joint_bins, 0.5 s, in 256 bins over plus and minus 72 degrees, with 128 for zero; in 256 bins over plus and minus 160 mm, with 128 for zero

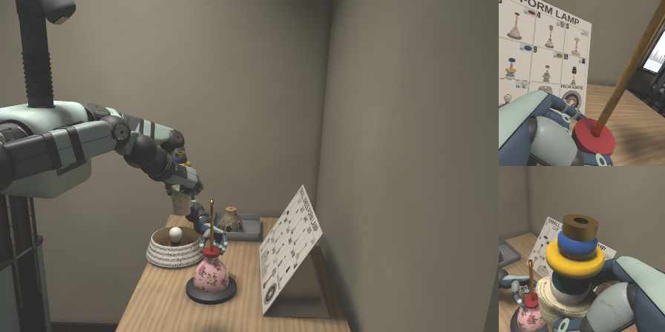R joints 102 55 91 116 46 -9 -32, 468 -71 1113, -24 55 -80, 91 41 0, 41, tips 13 10 105, 20 64 105, 5 62 105, -8 37 47. L joints 69 48 47 89 -40 -3 -26, 498 123 853, 6 -93 -36, -100 -7 4, 31, tips 13 -8 105, 13 -66 105, 5 -37 53, -8 -36 48. Torso joints 787. Base. Camera 779 -995 1457, -15 95 -27, 99 16 3

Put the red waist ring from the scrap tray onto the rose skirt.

128 128 128 128 128 128 128 82 128 128 128 128 128 128 128 128 128 128 128 128 128 129 128 128 128 127 128 106 127 145 130 127 113 130 128 128 128 128 127 128 128 128 128 128
